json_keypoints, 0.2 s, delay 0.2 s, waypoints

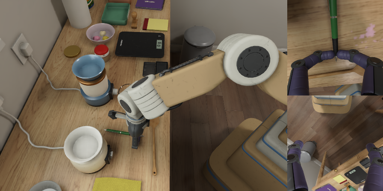R 280 48 307, 0 0 -100, 0 100 0, 126, tips 0 -74 146, 0 74 147. L 422 579 -3, 0 0 -100, 62 -78 0, 3, tips 0 11 129, 0 -8 129. Camera 194 740 639, 44 -36 -82, -65 -76 -1
{"right": {"points": [280.6, 48.3, 427.0, 280.3, -24.6, 306.9, 280.2, 121.5, 307.0], "thumb": [0.0, -74.4, 146.1], "index": [0.0, 73.6, 146.7]}, "left": {"points": [421.9, 579.0, 117.1, 429.1, 570.0, -2.9, 414.9, 587.7, -2.9], "thumb": [0.0, 11.2, 128.8], "index": [0.0, -8.1, 129.3]}}

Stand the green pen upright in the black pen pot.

{"right": {"points": [280.4, 47.9, 427.1, 280.0, -25.0, 307.0, 280.0, 121.1, 307.2]}, "left": {"points": [421.6, 578.8, 138.3, 427.9, 570.7, 18.3, 415.3, 586.5, 18.3], "thumb": [0.0, 2.8, 124.8], "index": [0.0, 3.9, 123.3]}}
